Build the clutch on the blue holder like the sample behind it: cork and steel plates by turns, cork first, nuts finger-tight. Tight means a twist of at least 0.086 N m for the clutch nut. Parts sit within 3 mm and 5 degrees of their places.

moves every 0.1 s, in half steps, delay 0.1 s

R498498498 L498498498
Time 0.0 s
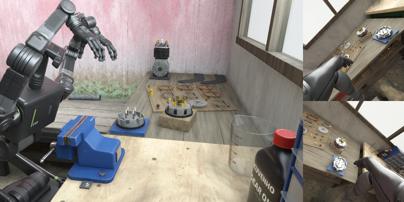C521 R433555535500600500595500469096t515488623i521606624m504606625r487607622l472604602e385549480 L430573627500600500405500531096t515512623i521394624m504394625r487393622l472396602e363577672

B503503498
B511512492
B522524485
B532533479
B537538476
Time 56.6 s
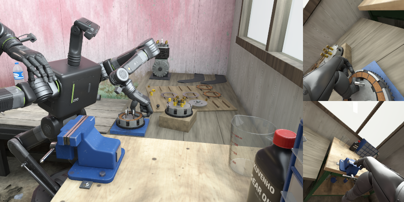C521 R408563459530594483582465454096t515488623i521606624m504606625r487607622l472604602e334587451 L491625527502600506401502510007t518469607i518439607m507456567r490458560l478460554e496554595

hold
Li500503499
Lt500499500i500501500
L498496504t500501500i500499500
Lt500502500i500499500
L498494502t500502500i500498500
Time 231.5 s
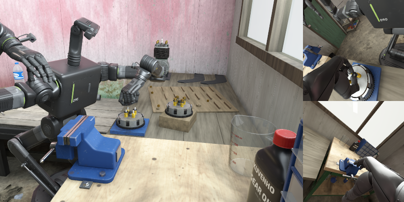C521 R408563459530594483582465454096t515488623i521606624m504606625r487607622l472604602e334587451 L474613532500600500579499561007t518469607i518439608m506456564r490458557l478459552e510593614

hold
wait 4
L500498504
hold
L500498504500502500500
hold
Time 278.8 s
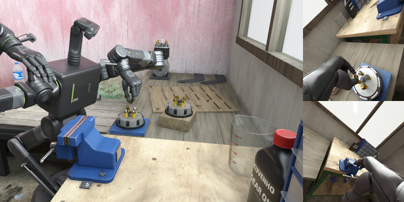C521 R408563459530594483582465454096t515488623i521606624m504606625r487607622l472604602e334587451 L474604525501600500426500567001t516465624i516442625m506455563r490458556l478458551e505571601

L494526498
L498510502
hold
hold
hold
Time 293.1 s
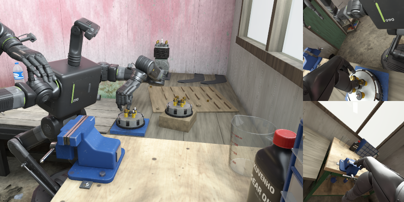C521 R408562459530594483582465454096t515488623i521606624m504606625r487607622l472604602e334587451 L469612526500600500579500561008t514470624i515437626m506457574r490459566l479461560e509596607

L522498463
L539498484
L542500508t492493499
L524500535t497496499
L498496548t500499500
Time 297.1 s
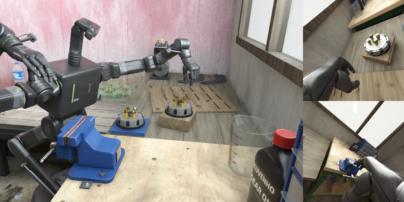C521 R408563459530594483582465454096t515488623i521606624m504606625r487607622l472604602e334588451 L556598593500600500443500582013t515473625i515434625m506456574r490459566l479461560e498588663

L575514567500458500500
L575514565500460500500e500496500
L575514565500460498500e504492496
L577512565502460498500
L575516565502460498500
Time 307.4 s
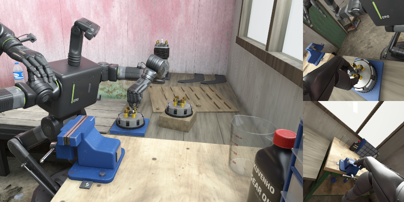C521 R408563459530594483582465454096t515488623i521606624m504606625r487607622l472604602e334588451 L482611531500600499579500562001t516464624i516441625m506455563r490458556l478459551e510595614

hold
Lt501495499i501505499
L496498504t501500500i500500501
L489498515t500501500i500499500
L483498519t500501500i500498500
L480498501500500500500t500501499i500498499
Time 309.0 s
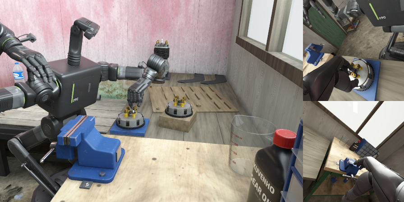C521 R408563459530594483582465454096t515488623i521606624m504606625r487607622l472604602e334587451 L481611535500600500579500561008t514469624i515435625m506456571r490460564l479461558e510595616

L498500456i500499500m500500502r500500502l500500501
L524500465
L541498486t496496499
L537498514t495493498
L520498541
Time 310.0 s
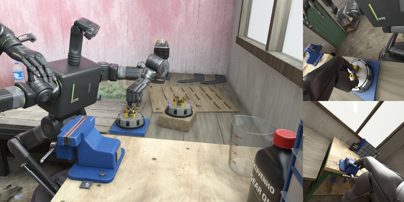C521 R408562459530594483582465454096t515488623i521606624m504606625r487607622l472604602e334587451 L480611534500600500579500562007t515470624i515438625m506456574r491459566l479461559e510595615

L516500457
L539498480i499498500
L542500506t494493499i500499500
L524498535
L500496548t500499500
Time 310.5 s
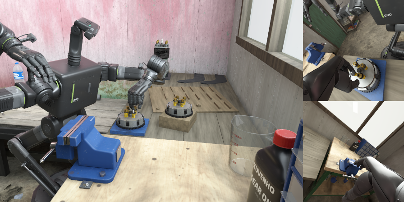C521 R408563458530594483582466454096t515488623i521606624m504606625r487607622l472604602e334588451 L485612529500600500579500561008t515470624i515437625m506456574r491459566l479461559e510595613

L472496539e501498532
L455500520
L462498490i501508498
L480500463i500502500l500500501
L508500458
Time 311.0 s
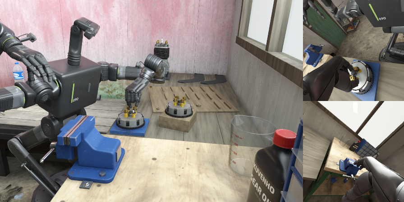C521 R408563459530594483582465454096t515488623i521606624m504606625r487607622l472604602e334587451 L479611533500600500579500562006t515470624i516440624m506456574r491459566l479461559e510595613

L533498469
L544498496t494495499
L535498524t495494499
L508498546t499498500
L480498547e504500540
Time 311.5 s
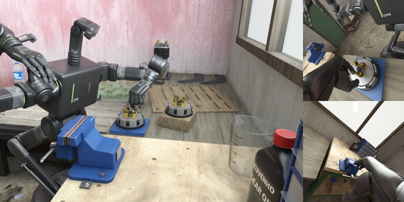C521 R408563458530594483582466454096t515488623i521606624m504606625r487607622l472604602e334588451 L486612530500600500579500561008t515470624i515437626m506456574r490459566l478461560e509595612

L457498526t501501500
L456498500i502508498
L473498471i501504499
L498500456i500499500
L524500465
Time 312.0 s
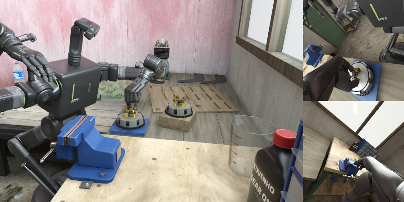C521 R408563459530594483582465454096t515488623i521606624m504606625r487607622l472604602e334588451 L479612531500600500579500561009t516471625i516439625m506456574r490459566l478461560e510595612

L543498486t495496499
L539500514t493493498
L520498541t498497499
L488498547
L464498536t501501501e501498528
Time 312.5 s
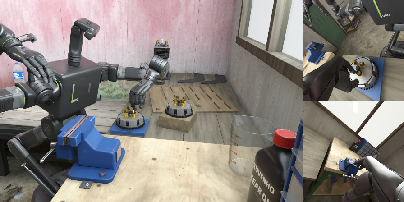C521 R408563459530594483582465454096t515488623i521606624m504606625r487607622l472604602e334588451 L486612532500600499579500562010t514469624i514433626m506456574r490459566l478461560e510596615

L454498510i501508499
L465496482
L490500458i500501500
L516502457
L539498478t498498499i500498500
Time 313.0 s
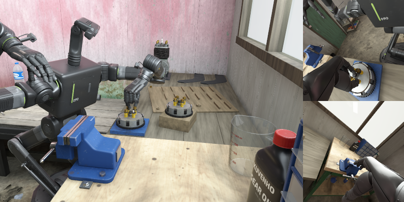C521 R408563459530594483582465454096t515488623i521606624m504606625r487607622l472604602e334588451 L479612530500600500579500561011t520473625i515438625m506456574r490459566l478461560e509594611

L544498504t493494498
L525498533t497495499
L500498550t499499500
L474498535
L461498518i501506499e500496508
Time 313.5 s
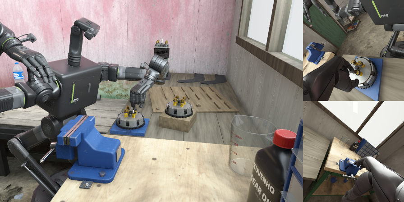C521 R408563459530594483582465454096t515488623i521606624m504606625r487607622l472604602e334588451 L485612533500600499579500562012t515469624i514429626m506456574r490459566l478461560e510596616

L470498505i501509499
Li500503500
hold
Li500499500
Li500498500
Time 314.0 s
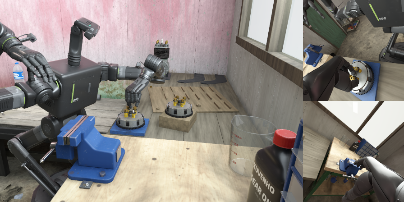C521 R408563459530594483582465454096t515488623i521606624m504606625r487607622l472604602e334588451 L480612534500600500579500561007t515470624i515438625m506456574r490459566l478461560e510595616

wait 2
L498498502i499498500
Li499497500
hold
L498498502
Li499497501
hold
L494498492
L487498477
L494498466
L519498467i500501500
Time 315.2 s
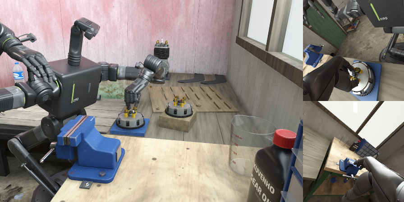C521 R408563459530594483582465454096t515488623i521606624m504606625r487607622l472604602e334588451 L479612531500600500579500561011t517472625i515435626m506456574r490459566l478461560e510595612

L537500482
L544500506t493492499
L525498531t497495499
L498496548t500499500
L472498539e501498532
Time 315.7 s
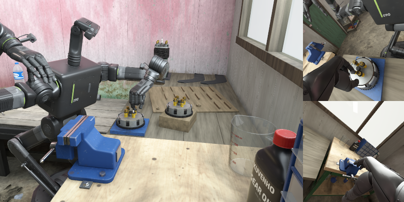C521 R408563458530594483582466454096t515488623i521606624m504606625r487607622l472604602e334588451 L486612530500600500579500561008t514469624i515436626m506456574r490459566l478461560e510595612

L457500520t501501500i501505499
L462498492i501507498
L478498465i500502499
L502498458
L529498469
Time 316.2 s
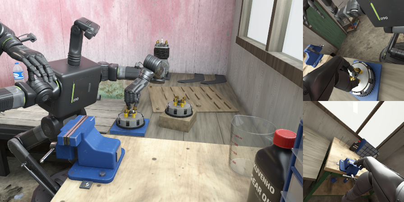C521 R408563459530594483582465454096t515488623i521606624m504606625r487607622l472604602e334588451 L479612531500600500579500561010t518473625i515438625m506456574r490459566l478461560e509594611

L542500490t493495499
L539500516t492492498
L516498539t498497499
L486496549
L465498534t501501500
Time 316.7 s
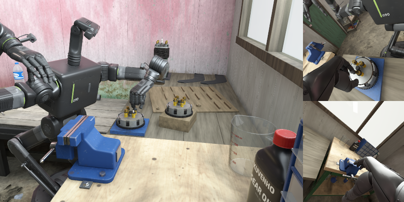C521 R408563459530594483582465454096t515488623i521606624m504606625r487607622l472604602e334587451 L485612532500600499579500562009t514469624i515434626m506456574r490459566l478461560e510596615

L456498510e500494500
L467498481i501505500e499490476
L488498458i500501500
L512500459i499496501
L537498476t498498500
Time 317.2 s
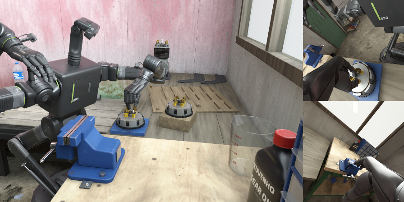C521 R408563459530594483582465454096t515488623i521606624m504606625r487607622l472604602e334588451 L479612530500600500579500561011t520474625i515438625m506456574r490459566l478461560e509594611

L542500500t492494499i500499500
L529500527t495494499
L504498544t499498500
L478496545t501500500
L459498526
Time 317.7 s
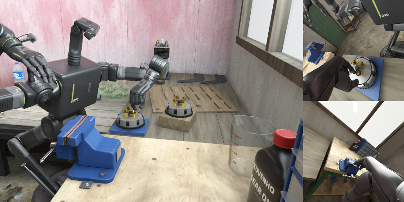C521 R408563459530594483582465454096t515488623i521606624m504606625r487607622l472604602e334587451 L485612532500600499579500562010t514469624i514431626m506456574r490459566l478461560e510596616

L458498498i501507499
L475498471e499490468
L498500456
L522498465i500497500
L541498484i500498500
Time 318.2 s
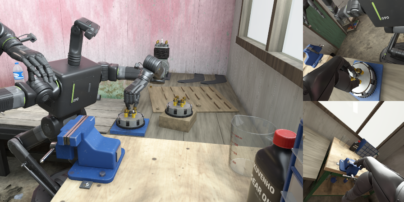C521 R408563459530594483582465454096t515488623i521606624m504606625r487607622l472604602e334588451 L479612529500600501579500561012t522474625i515438625m506456574r490459566l478461560e509594611

L538500510t492493499
L520500537
L494498546t499499500
L468496537t501500500
L457498516i501506499
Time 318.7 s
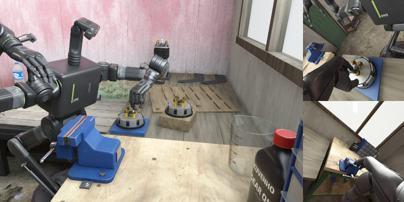C521 R408563459530594483582465454096t515488623i521606624m504606625r487607622l472604602e334587451 L484612533500600499579500562011t514469624i514430626m506456574r490459566l478461560e510596616

L463498486i501507499
L484500463i500502500e498490462
L506500456i499496501
L531498473
L544498496t492495499
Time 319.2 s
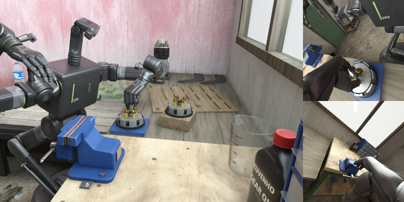C521 R408563459530594483582465454096t515488623i521606624m504606625r487607622l472604602e334588451 L480612529500600501579500561013t523476625i515438625m506456574r490459566l478461560e509594610

L535498520t491492498
L510498544t498498499
L484498543
L465498524t501501501
L470498503i501508499
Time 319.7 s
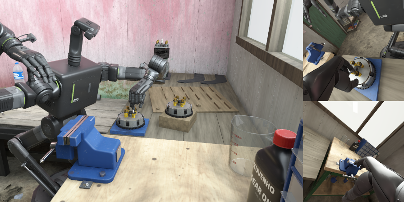C521 R408563459530594483582465454096t515488623i521606624m504606625r487607622l472604602e334588451 L483612534500600500579500561010t514469624i514432626m506456574r490459566l478461560e510596616

L493498484
L507498482t501500500i500501500
L508498490i500499500
Li500499500
hold
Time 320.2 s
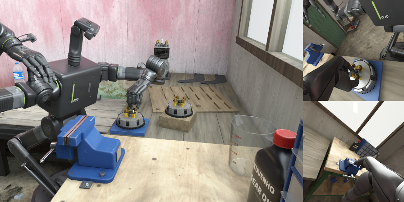C521 R408563459530594483582465454096t515488623i521606624m504606625r487607622l472604602e334588451 L482612531500600500579500561008t515470625i515437625m506456574r490459566l478461560e510595613

hold
L507484516500492500500t500503500i500497500
L515472533500480500500t500504500i500496500e502482542
L531478565500462500500t500503500e500484588
L542496592500446500500
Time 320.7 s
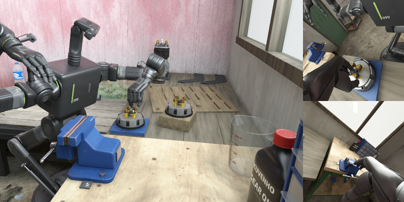C521 R408563459530594483582465454096t515488623i521606624m504606625r487607622l472604602e334587451 L484609535500600500573500568012t515472625i515434625m506456574r490459566l478461560e510593622

L551506610500436500500
L551508612500432500500
L549508614500430500500
L547508614500432500500
L545508616500432500500
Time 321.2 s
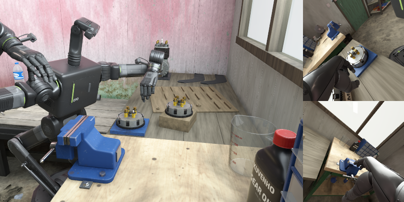C521 R408563459530594483582465454096t515488623i521606624m504606625r487607622l472604602e334588451 L496611562500600500525500597013t515473625i515433625m506456574r490459566l478461560e500594658

L541508614500432500500
L539508616500430500500
L537508616500430500500
L533510619502430500500
L529510619502430500500
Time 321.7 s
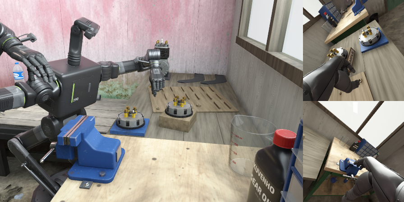C521 R408563459530594483582465454096t515488623i521606624m504606625r487607622l472604602e334588451 L507613590500600499467501594013t515473625i515433625m506456574r490459566l478461560e477591686

L525510619502430500500e389482567
L521510617500430500500e390486553
L515510617500430500500e392488543
L509512618502430500500e395484533
L503512620502430500500e395484525
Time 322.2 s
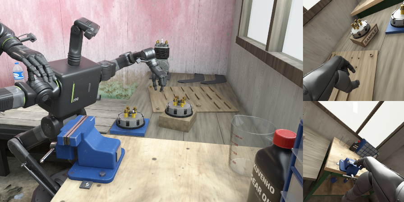C521 R408562459530594483582465454096t515488623i521606624m504606625r487607622l472604602e334588451 L512616620500600499418501558013t515473625i515433625m506456574r490459566l478461560e449586699

L497514620502430500500e399486517
L489514619500432500500e400484508
L481514619500432500500e404486502
L473514619502432500500e408488498
L471514615502434500500e418490494
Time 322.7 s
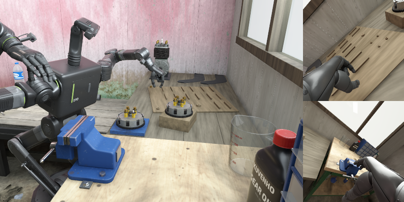C521 R408562459530594483582465454096t515488623i521606624m504606625r487607622l472604602e334588451 L510620650500600499400500501013t515473625i515433625m506456574r490459566l478461560e423583701

L471514615502434500500e428490491
L471516617500434502500
L473516611500436502500
L475516603500440502500
L482516581502454500500
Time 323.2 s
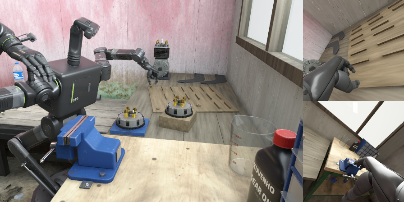C521 R407562459530594483582465454096t515488623i521606624m504606625r487607622l472604602e334588451 L503624676500600499412500452013t515473625i515433625m506456574r490459566l478461560e410581699

L486516557502468500500
L495510528502484500500
L500504510
L502500500
hold
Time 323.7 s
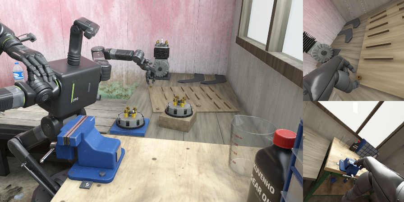C521 R407562459530594483582465454096t515488623i521606624m504606625r487607622l472604602e334588451 L500627689500600500427500432013t515473625i515433625m506456574r490459566l478461560e406579698

hold
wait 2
L504500496e506508502
L506500496
L504500496
hold
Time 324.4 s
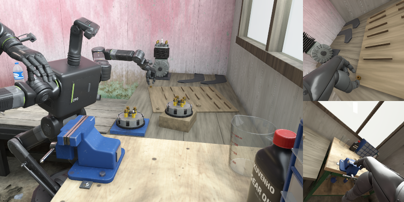C521 R407562459530594483582465454096t515488623i521606624m504606625r487607622l472604602e334588451 L500627688500600500426500432013t515473625i515433625m506456574r490459566l478461560e407580699

hold
L500508500500504500500
L500518500500510500500
L500526500500510500500
L500526500
L500518500
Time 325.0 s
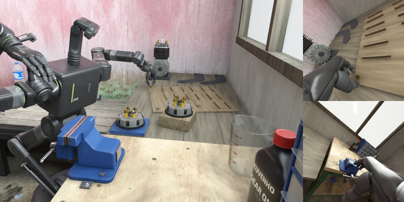C521 R407562459530594483582465454096t515488623i521606624m504606625r487607622l472604602e334588451 L500631688500600500423500436013t515473625i515433625m506456574r490459566l478461560e406581698

hold
L502500498
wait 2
Lt500494500i500505500
hold
Lt500494500i500505500
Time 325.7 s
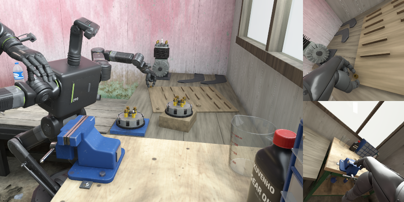C521 R407562459530594483582465454096t515488623i521606624m504606625r487607622l472604602e334588451 L500632688501600500423500436009t515470625i515435626m506456574r490459566l478461560e406582698

Lt500495500i500505500
Lt500495500i500505500
Lt500495500i501505500
Lt500497499i500504499l500500499
Lt501493497i501508497m500500498r500500498l500500498
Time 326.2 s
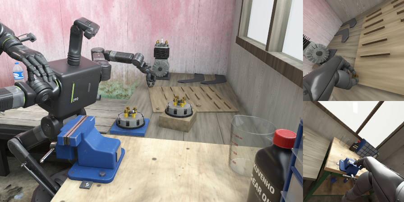C521 R407562459530594483582465454096t515488623i521606624m504606625r487607622l472604602e334588451 L500632688501600500423500436002t515465625i516440626m506456574r490459566l478461560e406582698

Lt501488495i502512495m500500497r500500497l501500497
Li502510496m500500497
L504492496t501487496i502511496m500500497r499500497l501499497
L506482492500502500500m500500497r499500497
L515476471500506500500t501488497m500500497l500500498
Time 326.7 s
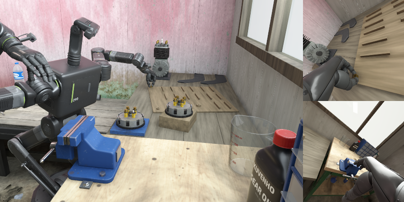C521 R407562459530594483582465454096t515488623i521606624m504606625r487607622l472604602e334588451 L500631688500600500423500436001t515464624i516441625m507456570r490460562l479460556e406581698

L526478445500514502500m500500497r500499497l500500498
L536480418500520502500e565502513
L544482402500522500500t502488496m500500497r500499497l500499498
L545482394500524500500
L545482388500526500500m500500497r500499498l500499498
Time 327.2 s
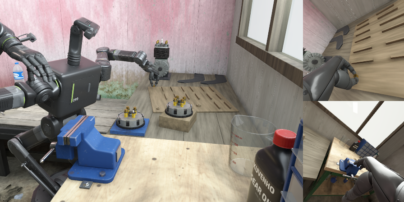C521 R407563459530594483582465454096t515488623i521606624m504606625r487607622l472604602e334588451 L507627674500600500416500446001t515464625i516441625m507456567r490459558l478460553e417581701

L543480386500526500500
L541480384500528500500e618518493
L537482384500528500500m500499498r500499499l500499499e619526485
L533482384498528500500
L529482385498528500500
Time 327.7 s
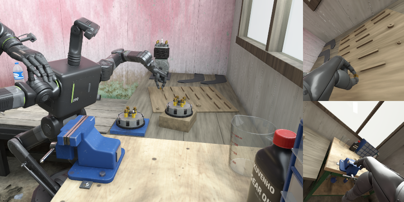C521 R408563459530594483582465454096t515488623i521606624m504606625r487607622l472604602e334588451 L517622643500600500405500469001t515464624i516441625m507455563r490457556l478458551e451585698

L527480383500528500500
L523480381500528500500
L519482381500528500500
L513482379500530500500
L505482380500530500500e598520414
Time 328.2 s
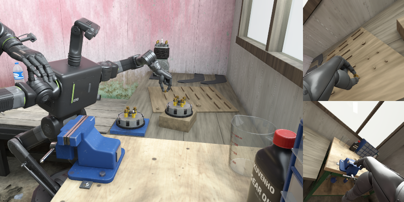C521 R408563459530594483582465454096t515488623i521606624m504606625r487607622l472604602e334588451 L523618613500600500400500492001t515464624i516441625m507455562r490457556l478458551e481593682

L497480380498530498500e584510412
L491480380498530498500e576506409
L481482381500530500500e572506399
L473484383500530500500e562500399
L461484386500530500500e550482408
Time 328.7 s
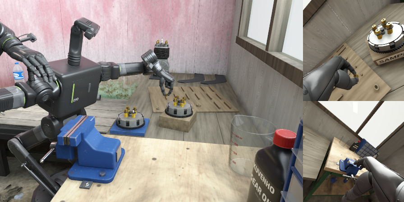C521 R408563459530594483582465454096t515488623i521606624m504606625r487607622l472604602e334588451 L521613583500600500402500518001t515464624i516441625m507455562r490457556l478458551e500595658

L451486392498528500500e536462416
L439486397498526500500e530456417
L432486401498526500500e524454415
L428488403500526500500e522460411
L426488405500526500500e518470405
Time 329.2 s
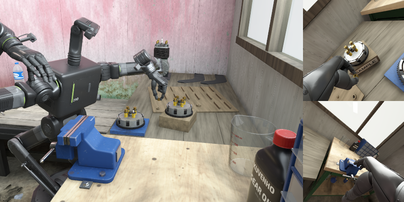C521 R408563459530594483582465454096t515488623i521606624m504606625r487607622l472604602e334588451 L508610557500600500409500541001t515464624i516441625m507455562r490457556l478458551e508585637

L424488405498526500500e512478399
L426488407498526500500e503480398
L428488409498526500500
L430490413500524500500
L441494427498520500500
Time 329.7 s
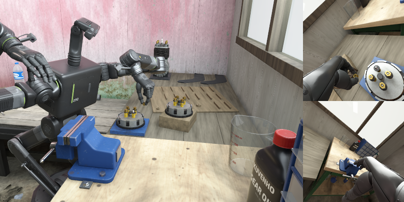C521 R408563459530594483582465454096t515488623i521606624m504606625r487607622l472604602e334588451 L490608533500600500420500560001t515464624i516441625m507455562r490457556l478458551e509580611

L455500444498516500500
L473504467498510500500
hold
hold
hold
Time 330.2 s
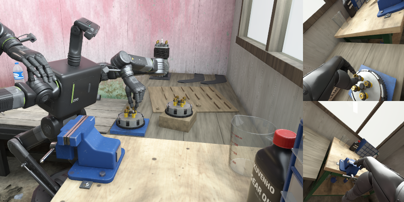C521 R408563459530594483582465454096t515488623i521606624m504606625r487607622l472604602e334587451 L481608522500600500426500567001t515464624i516441625m507455562r490457556l478458551e507580602

hold
L498498502
hold
L498498504
L496496506
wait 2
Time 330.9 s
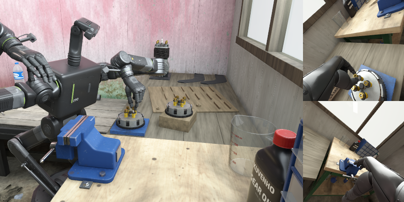C521 R408563459530594483582465454096t515488623i521606624m504606625r487607622l472604602e334587451 L481608523500600500426500567001t515464624i516441625m507455562r490457556l478458551e507580602

hold
L498506502
L498512502
L498514502
L500512504
